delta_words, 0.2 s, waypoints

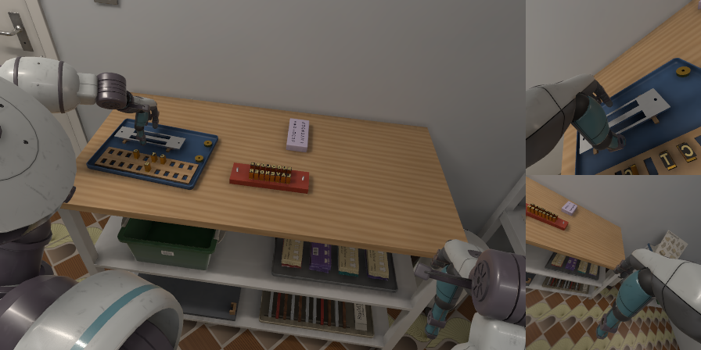R 355 594 328, 0 100 0, 43 0 90, 119, tips 21 -13 152, 30 130 154, 6 130 155. L -345 785 1010, 1 100 0, -21 0 -98, 49, tips 21 -10 153, 21 -105 155, 9 -55 93. Base. Camera 831, 4 69 72, 100 -6 0

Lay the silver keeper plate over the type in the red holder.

R right 0t500500500 L down 6 open 1t500500500i500500500m500500499 B500500500
